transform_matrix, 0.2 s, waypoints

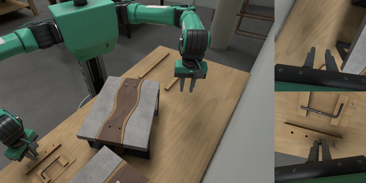R 539 -481 801, 0 0 -100, 73 -68 0, 9. L 730 166 993, 0 1 -100, -66 -75 -1, 26. Base. Camera 1068 -246 1471, -63 34 -69, 52 85 -5
right matrix: 0.684 0.729 -0.004 0.539 0.729 -0.684 -0.004 -0.481 -0.005 0.000 -1.000 0.801; gripper: 0.009
left matrix: 0.749 -0.663 0.004 0.730 -0.663 -0.749 0.006 0.166 -0.001 -0.007 -1.000 0.993; gripper: 0.026
base: 0.000 0.000 0.000

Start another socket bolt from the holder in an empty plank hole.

right matrix: 0.684 0.729 0.003 0.539 0.729 -0.684 0.002 -0.481 0.003 0.001 -1.000 0.823; gripper: 0.000
left matrix: 0.749 -0.662 -0.002 0.730 -0.662 -0.749 0.002 0.166 -0.003 0.000 -1.000 0.993
base: 0.000 0.000 -0.001
